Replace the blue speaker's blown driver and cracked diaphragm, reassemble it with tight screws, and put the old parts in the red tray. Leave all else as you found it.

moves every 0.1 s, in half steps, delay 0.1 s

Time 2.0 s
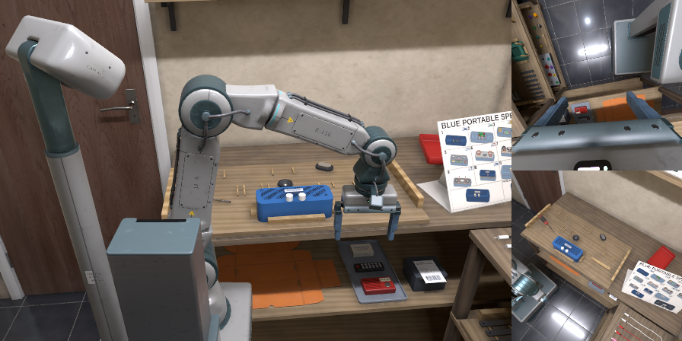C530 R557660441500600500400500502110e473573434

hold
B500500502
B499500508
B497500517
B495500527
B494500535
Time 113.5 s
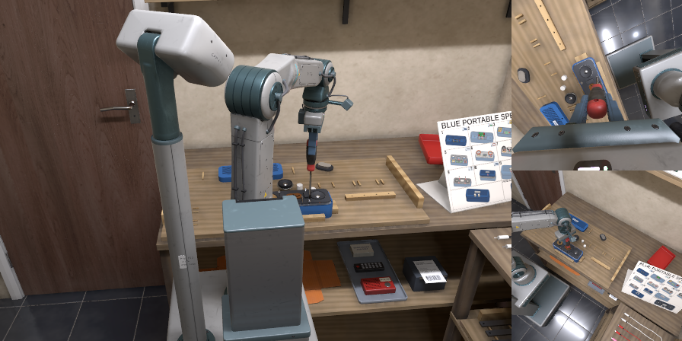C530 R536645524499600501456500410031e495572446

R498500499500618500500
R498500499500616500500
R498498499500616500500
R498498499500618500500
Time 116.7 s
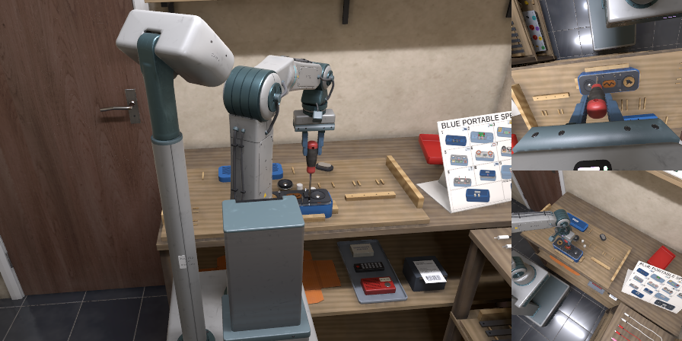C530 R536647524500600502401500483031e495572446

R502504501501382498500
R502504501500380500500
R501504503498380499500
R501504503499380497500
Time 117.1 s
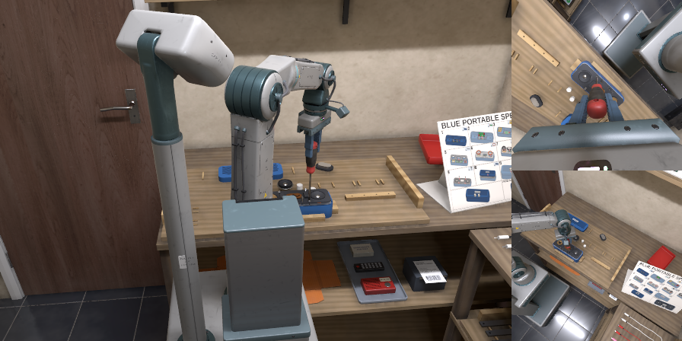C530 R536647524498600502450500413031e496572447

R500504500501380498500
R500504500500382500500
R501504503500390500500
R502504501500430500500
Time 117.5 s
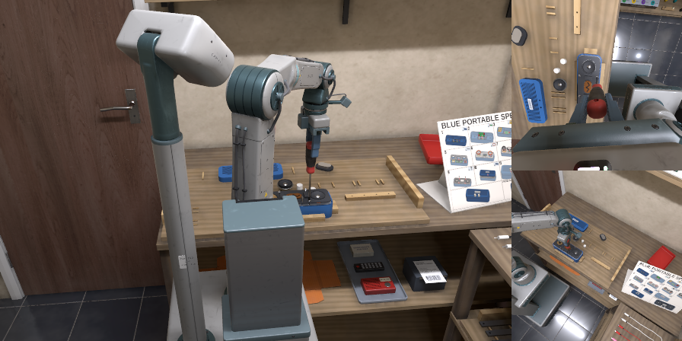C530 R536647524498600500535501406031e496572448

R500504500500472500500
hold
hold
R500494500
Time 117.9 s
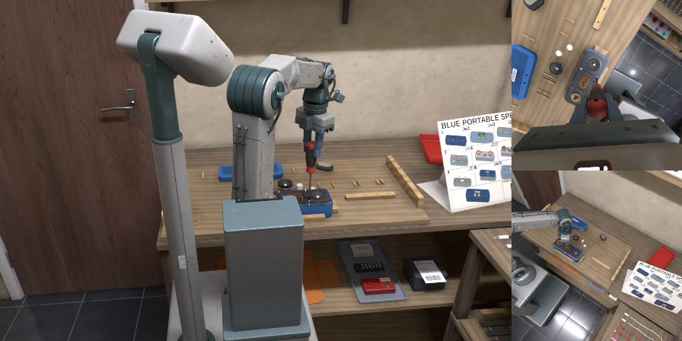C530 R536647524498600499562501422031e496572448

R500486500501508498500
R500486500501548498500
R501492498500592500500
R501498498499612502500
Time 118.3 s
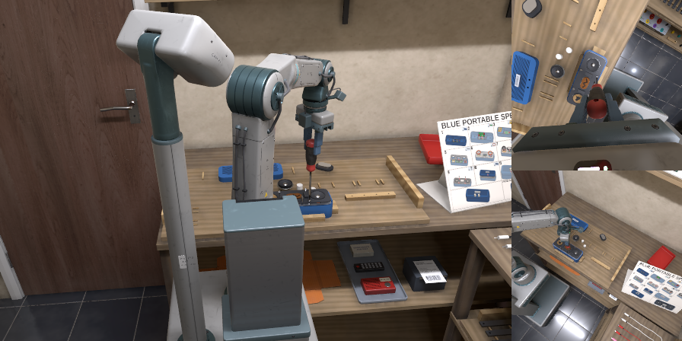C530 R536645524499600500550501413031e496572447

R501500498499618502500
R499500497500618500500
R498500499498616499500
R498500499498616499500
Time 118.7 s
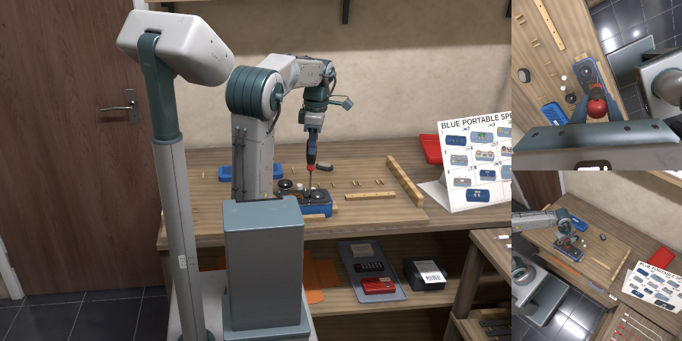C530 R536645524499600501456501410031e496572446

R501500498500618500500
R499498497500618500500
R498498499500618500500
R497500501500618500500
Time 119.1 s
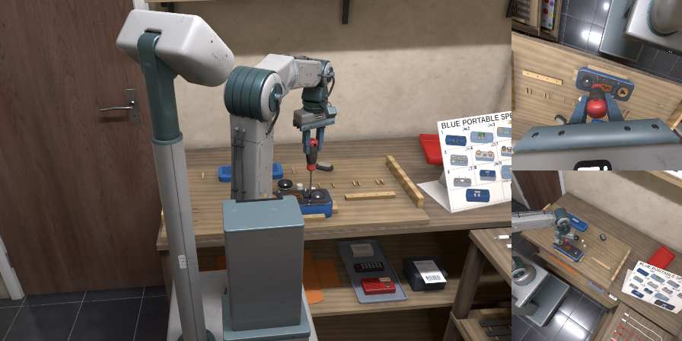C530 R536645523500600502406501466031e495572445

R498500499500616500500
R498500499500616500500
R499500502500618500500
R499500502500618500500
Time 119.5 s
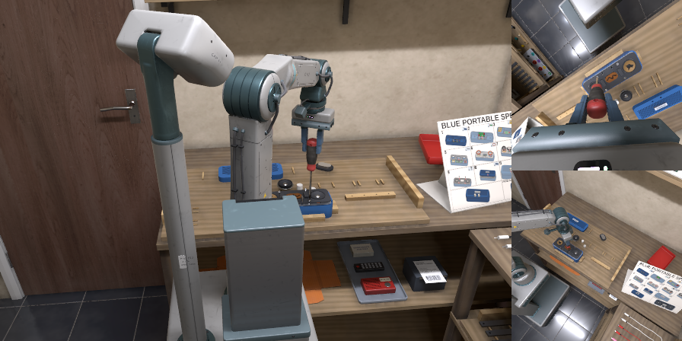C530 R536645523502600501414501550031e495572445

R499498502500618500500
R499498502500618500500
R499500502500618500500
R499500502500616500500
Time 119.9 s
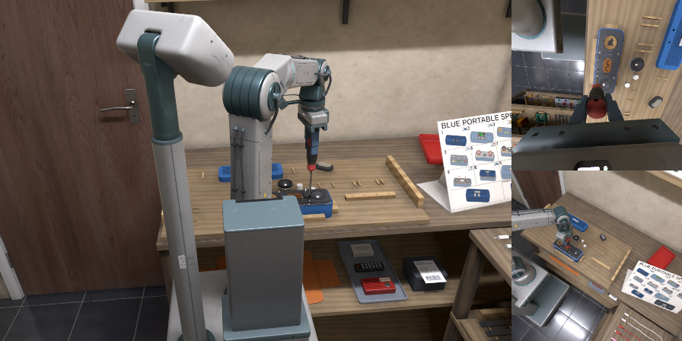C530 R535645524502600499485501599031e494572446

R499500502500616500500
R502500501500618500500
R502502501501610498500
R500510500501568498500
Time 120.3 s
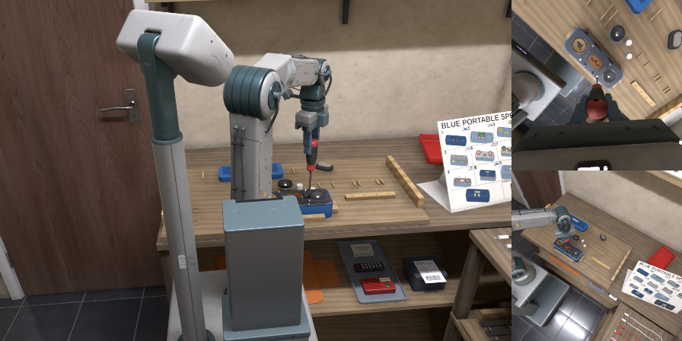C530 R535645524501600498566501575031e495572448

R500518500500516500500
R500514500500456500500
R500506500500408500500
R498504499500386500500
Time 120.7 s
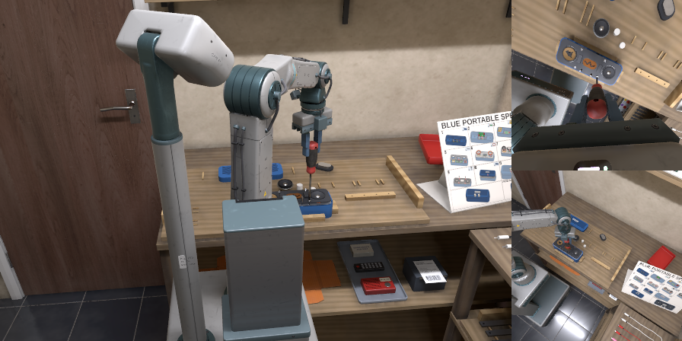C530 R535647524501600498571500570031e495572448

R501504498500380500500
R501504498500380500500
R501504498500382500500
R501504498500382500500
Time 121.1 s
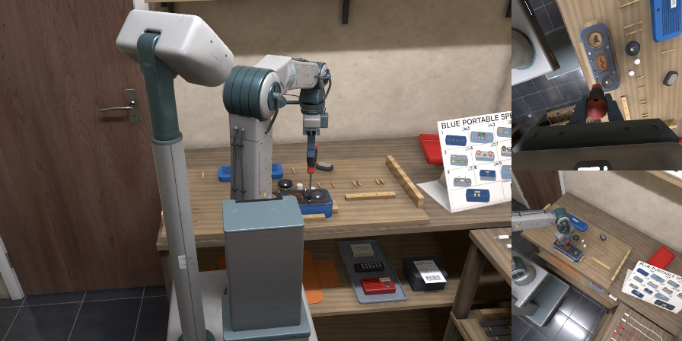C530 R535647524502600500502500600031e495572447

R501504498500380500500
R501504498498380499500
R501504498498380499500
R503504499498380499500
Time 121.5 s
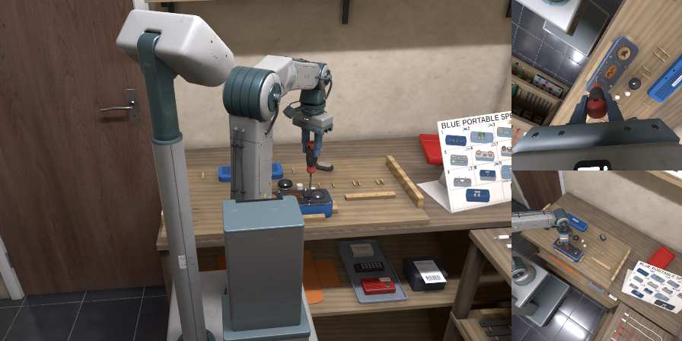C530 R535647524502600502424500565031e495572445

R503504499498382499500
R503504499498382499500
R503504499500380500500
R502504501500380500500
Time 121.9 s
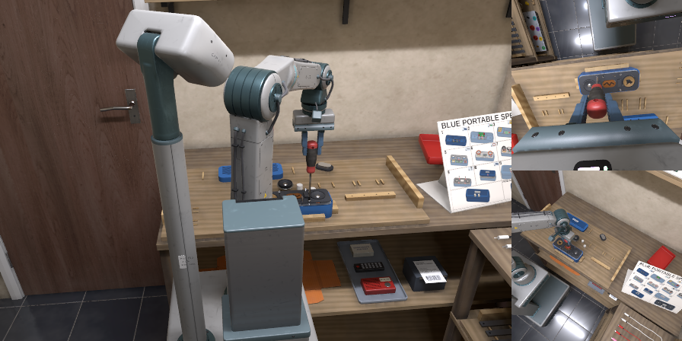C530 R536647524500600502401500483031e495572445

R502504501498380499500
R502504501498380499500
R502504501501382498500
R502504501501382498500
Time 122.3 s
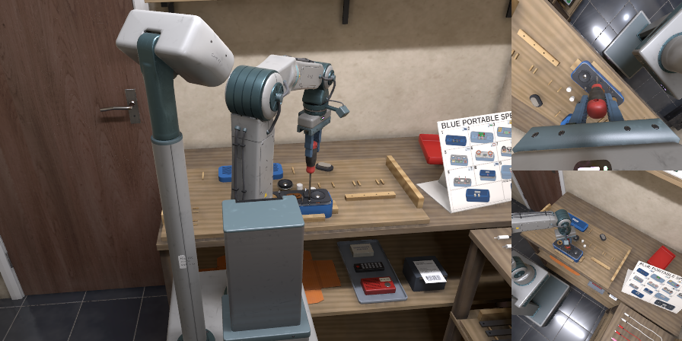C530 R536647524498600501451500413031e496572446

R501504503501380498500
R501504503499380497500
R499504502501388498500
R500504500500430500500
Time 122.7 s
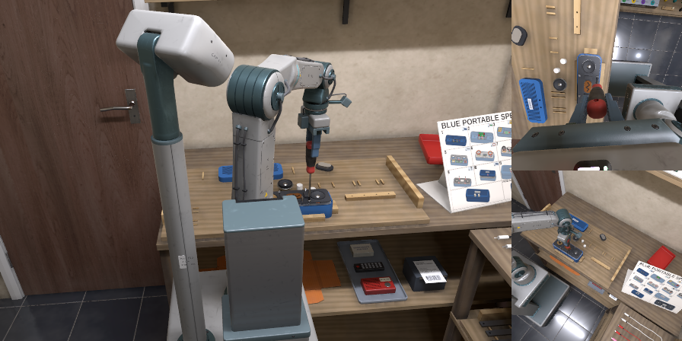C530 R536647524498600499545500411031e497572448

R502504501500474500500
hold
R500504500
hold
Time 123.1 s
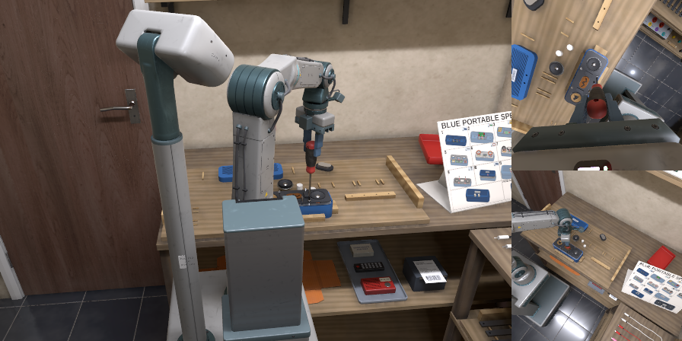C530 R536647524498600499562501422031e497572448

R500494500
R500486500500506500500
R500486500501548498500
R501492498500594500500
R501498498500614500500
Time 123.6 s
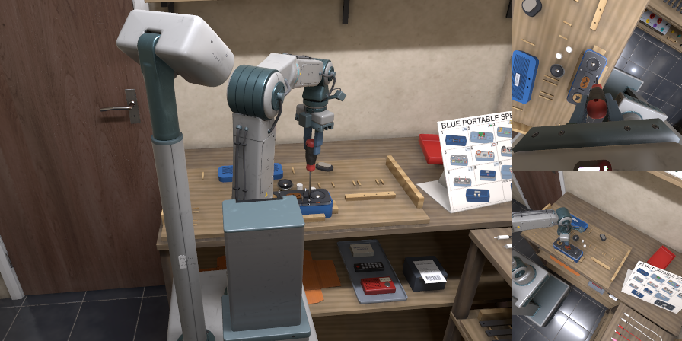C530 R536645524498600500541501409031e496572447

R501500498498616499500
R499500497498616499500
R501500498500616500500
R500500500500618500500
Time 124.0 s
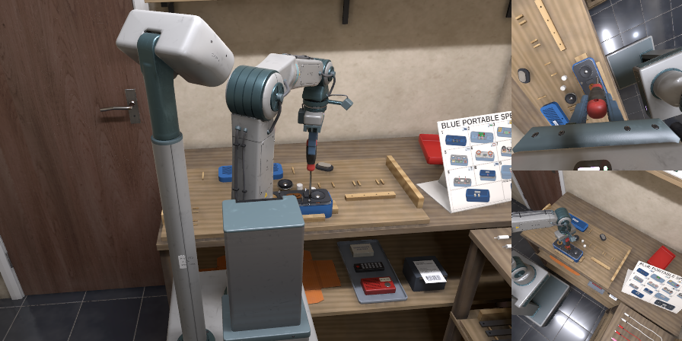C530 R536645524499600501457500410031e496572446

R498500499500618500500
R498498499500618500500
R498498499500616500500
R498500499500616500500
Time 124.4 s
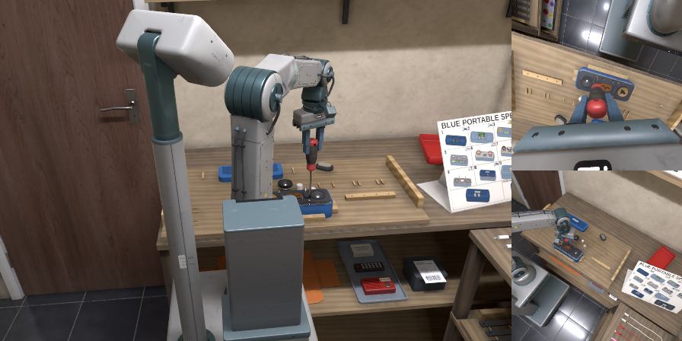C530 R536645524500600502403501476031e495572445

R498500499500618500500
R498500499500618500500
R497500501500618500500
R499500502500618500500
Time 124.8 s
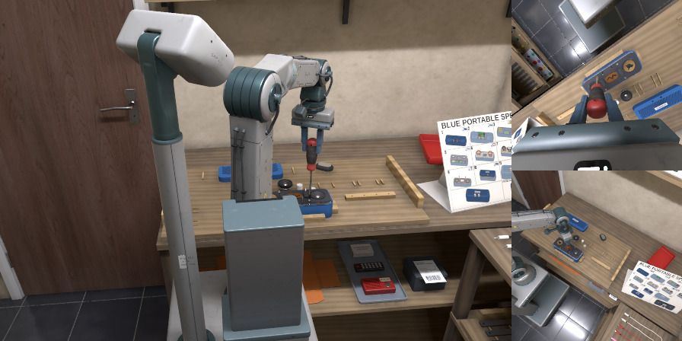C530 R536645523502600501420501560031e495572445

R499498502500618500500
R499498502500616500500
R499500502500616500500
R499500502500618500500
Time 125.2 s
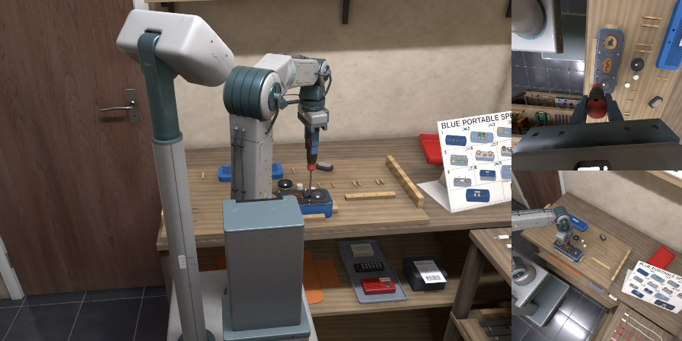C530 R535645524502600499484501599031e495572446

R499500502500618500500
R502500501501618498500
R502502501501610498500
R502510501500568500500
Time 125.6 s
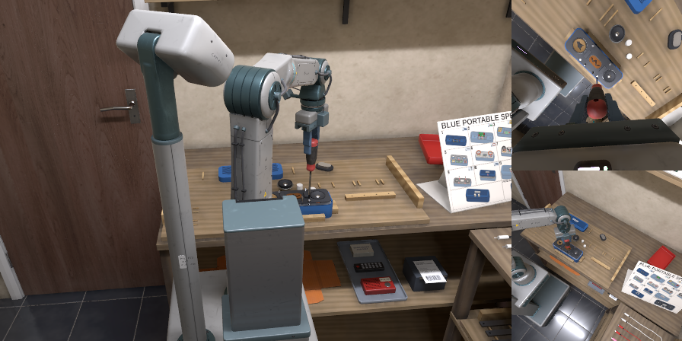C530 R535645524501600498574500567031e495572448

R500518500500516500500
R500514500500454500500
R498504499500408500500
R499504497500386500500
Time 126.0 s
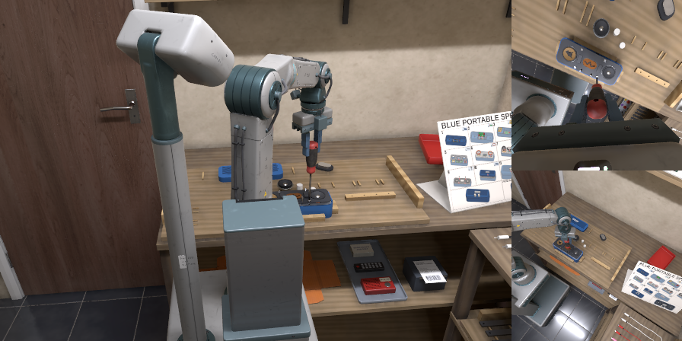C530 R535647524501600498571500571031e495572448

R499504497500380500500
R501504498500380500500
R501504498500382500500
R501504498500382500500
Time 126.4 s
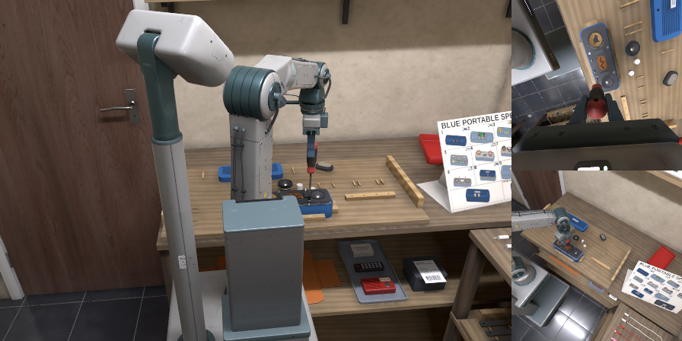C530 R535647524502600500491500600031e495572446

R501504498498380499500
R503504499498380499500
R503504499498380499500
R503504499500380500500
